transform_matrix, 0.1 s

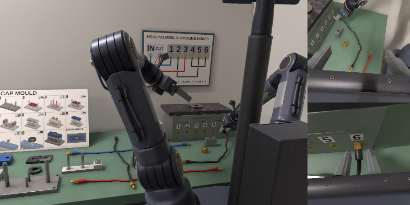R 576 -327 64, 66 0 -75, 0 -100 0, 30. L 356 38 319, 15 -81 -56, -98 -20 3, 110. Base. Camera -525 389 526, 93 -26 -25, -26 -97 4
right matrix: 0.752 0.004 0.659 0.576 0.005 -1.000 0.001 -0.327 0.659 0.002 -0.752 0.064; gripper: 0.030
left matrix: 0.135 -0.980 0.147 0.356 -0.549 -0.198 -0.812 0.038 0.825 0.029 -0.565 0.319; gripper: 0.110
base: 0.000 0.000 0.000

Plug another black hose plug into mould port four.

right matrix: 0.752 0.048 0.658 0.562 0.037 -0.999 0.030 -0.326 0.658 0.002 -0.753 0.081; gripper: 0.035
left matrix: 0.134 -0.980 0.148 0.355 -0.549 -0.198 -0.812 0.038 0.825 0.027 -0.564 0.319
